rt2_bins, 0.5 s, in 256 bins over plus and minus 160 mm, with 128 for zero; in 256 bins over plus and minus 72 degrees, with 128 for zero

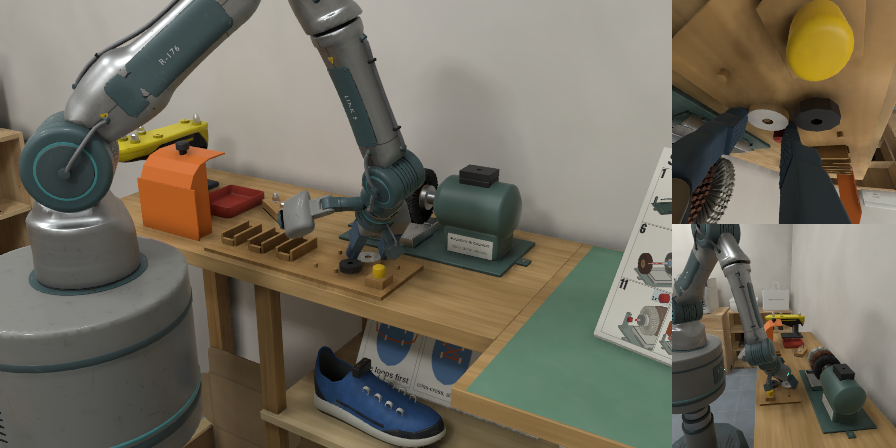R 479 -154 20, 30 57 -77, -83 55 9, 45. Base. Camera -480 -954 569, 70 62 -37, 65 -76 -3

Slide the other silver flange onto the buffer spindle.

0 130 139 160 119 131 132 156 128 128 128
